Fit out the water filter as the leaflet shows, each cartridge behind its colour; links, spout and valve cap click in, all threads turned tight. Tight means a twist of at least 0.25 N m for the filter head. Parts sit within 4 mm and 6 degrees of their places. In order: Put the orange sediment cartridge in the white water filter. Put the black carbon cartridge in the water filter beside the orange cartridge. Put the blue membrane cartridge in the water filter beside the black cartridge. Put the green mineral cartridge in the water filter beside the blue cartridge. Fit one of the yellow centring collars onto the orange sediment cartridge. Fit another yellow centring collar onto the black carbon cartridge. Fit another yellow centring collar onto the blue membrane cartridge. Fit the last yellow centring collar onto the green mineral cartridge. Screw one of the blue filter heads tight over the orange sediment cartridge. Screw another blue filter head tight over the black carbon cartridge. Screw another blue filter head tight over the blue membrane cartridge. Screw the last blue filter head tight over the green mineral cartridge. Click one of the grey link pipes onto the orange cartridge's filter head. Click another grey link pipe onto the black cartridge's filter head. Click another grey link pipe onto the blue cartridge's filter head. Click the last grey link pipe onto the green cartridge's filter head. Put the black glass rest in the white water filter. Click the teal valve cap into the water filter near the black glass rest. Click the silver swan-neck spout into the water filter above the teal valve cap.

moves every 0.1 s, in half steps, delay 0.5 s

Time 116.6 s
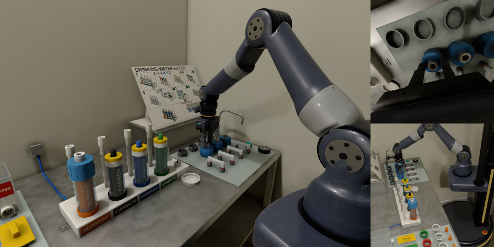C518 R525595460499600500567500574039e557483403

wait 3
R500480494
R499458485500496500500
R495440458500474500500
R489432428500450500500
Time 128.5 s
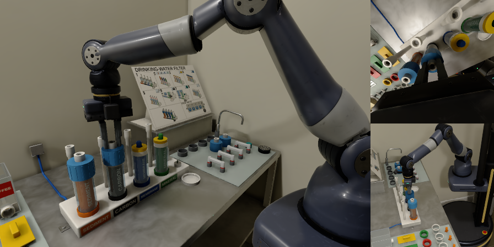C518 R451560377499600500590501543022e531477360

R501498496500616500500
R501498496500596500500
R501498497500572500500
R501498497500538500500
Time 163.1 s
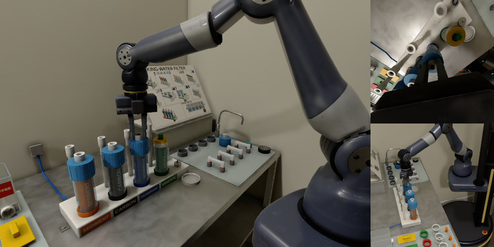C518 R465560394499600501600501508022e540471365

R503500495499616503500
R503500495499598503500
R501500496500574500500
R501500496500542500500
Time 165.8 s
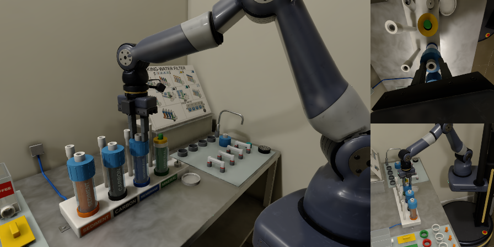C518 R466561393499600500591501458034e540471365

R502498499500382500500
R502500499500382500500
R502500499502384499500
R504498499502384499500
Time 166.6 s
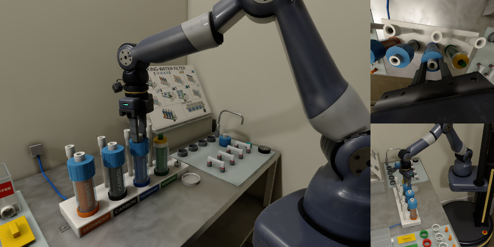C518 R466561393499600499521501598034e540471365

R502498499502406499500
R502498499502432499466
R502498499500488500500
R503500501500544500500
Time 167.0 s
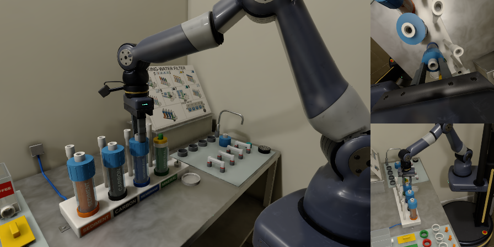C518 R466561393499600500436500577034e540471365

R506500500500586500500
R506500500500610500500
R508500499500618500500
R508500499498620501500
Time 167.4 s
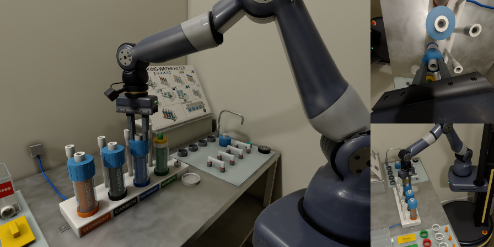C518 R465560393499600500405499530023e540471365

R508500499498620501500
R508500498500622500500
R510500497500620500500
R510500497500620500500
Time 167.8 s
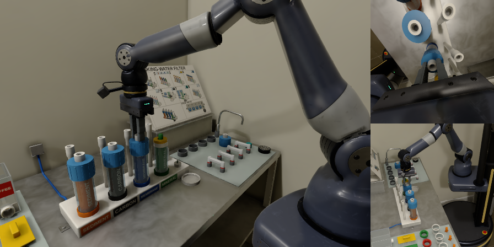C518 R465561393499600500440500580022e540471365

R510500497498620501500
R509500495498622501500
R509500495498620501500
R506500494498620501500
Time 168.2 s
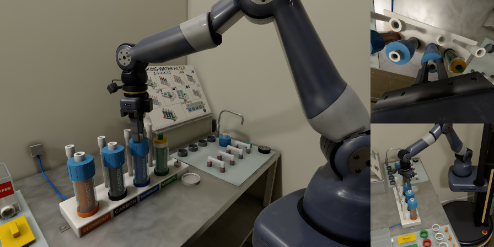C518 R465561393499600500525500597022e540471365

R506500494498620501500
R506500494498620501500
R504500494499620503500
R504500494499618503500
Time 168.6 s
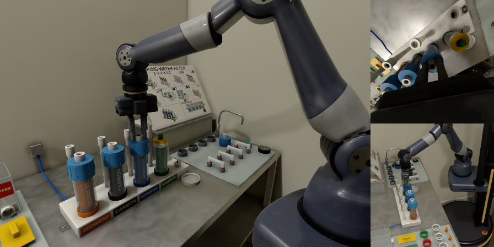C518 R465561393499600500591501540022e540471365

R504500494499602503500
R505500496501590502500
R506500498500574500500
R505500496500562500500
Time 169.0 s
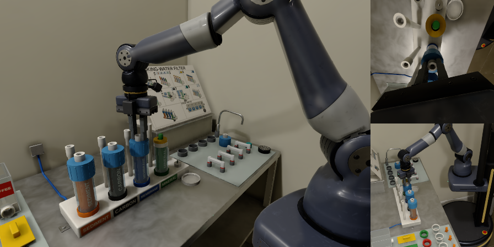C518 R466561393500600500589500454022e540471365

R505500496498562501500
R505500496498558501500
R505500496500538500500
hold
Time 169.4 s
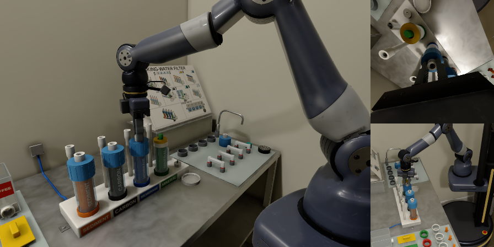C518 R465561393499600500538500408021e540471365

hold
R502498499500500500500
hold
hold
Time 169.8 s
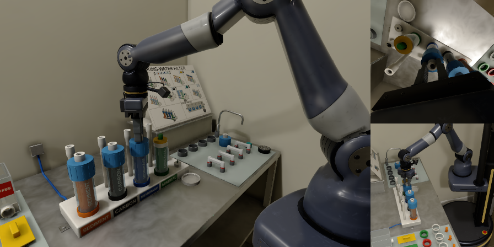C518 R466561393499600500501500400023e540471365

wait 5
R502498499500500500514
hold
hold
hold
hold
R504488501500504500500
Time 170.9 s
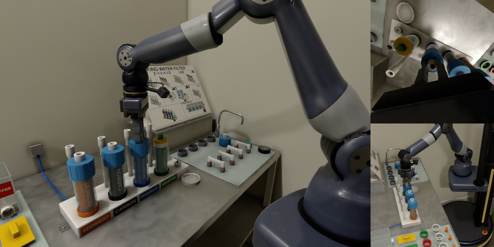C518 R466561393499600500499500400022e540471365

R506470498
R516452512
R535440535500496500505
R556456562500490500500
R572488580500484500500
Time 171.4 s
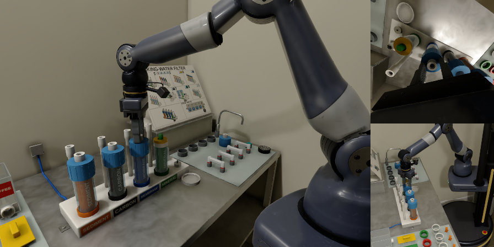C518 R466561393499600500499500400036e540471365

R582514591500480500500
R582528591500478500500
R581534589500476500500
R581534589500474500500
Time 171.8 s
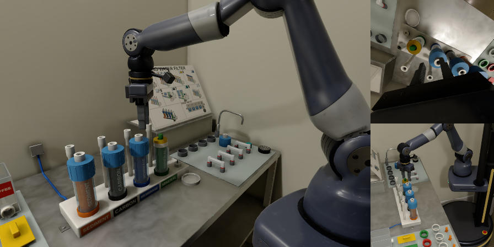C518 R471550398499600500500500400041e544468365

R579534588502472499500
R579536588502472499500
R581536589500472500500
R582536591500472500500
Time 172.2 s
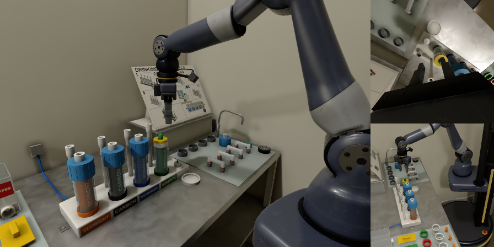C518 R490555420499600499518500402041e554466373

R580536590502472499500
R581536589502472499500
R581534587502474499500
R580536590502474499500
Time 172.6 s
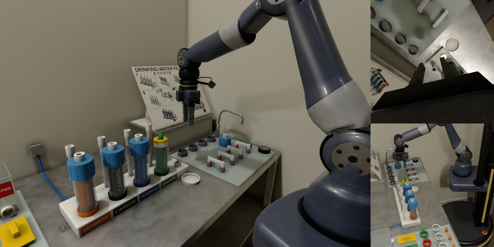C518 R508563440499600499538500408041e558468383

R579536588500476500500
R579536588500478500500
R575538583502480499500
R568540573502482499500
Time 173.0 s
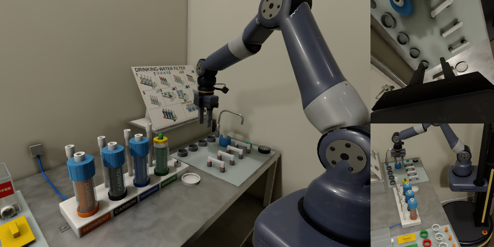C518 R523570458499600500554500416041e561472392

R551536555502488499500
R532528534502494499500
R516518516
hold
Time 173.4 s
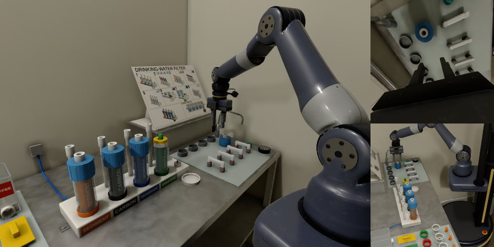C518 R540579478499600499568501427041e567480406

R500500500500500500500
R499498498
hold
hold
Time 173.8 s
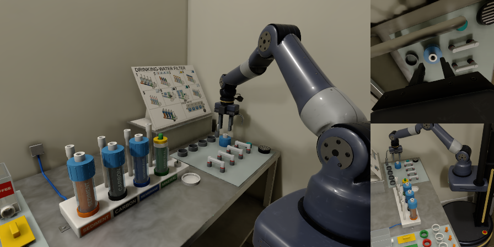C518 R550586488499600500574501433041e571489415

hold
R499496496
hold
hold
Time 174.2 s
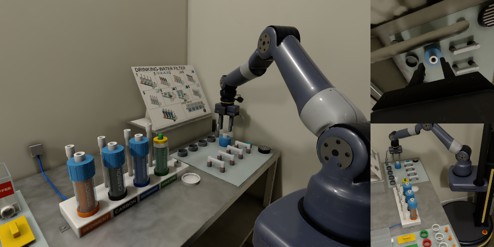C518 R550587489499600500574501433041e571490416

R501502497
R501518497
R502536499
R502538499
R501530497
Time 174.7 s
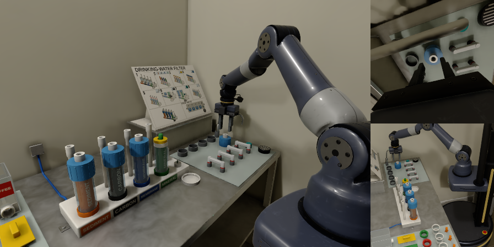C518 R550587489499600500574501433041e571490416

R501516497
hold
hold
R500498500500500500460
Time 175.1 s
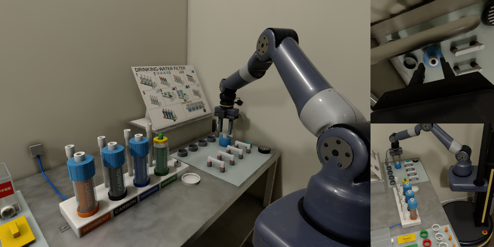C518 R550592489499600500574501433041e571492417

R500498500500500500460
R501498497500500500465
hold
hold
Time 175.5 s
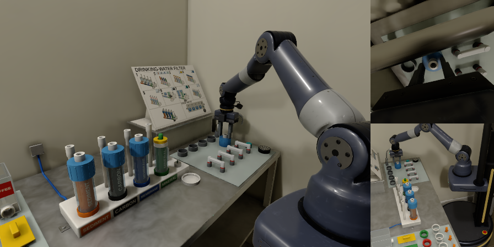C518 R550595488499600500574501433041e570494418

hold
hold
hold
R499478496500498500500
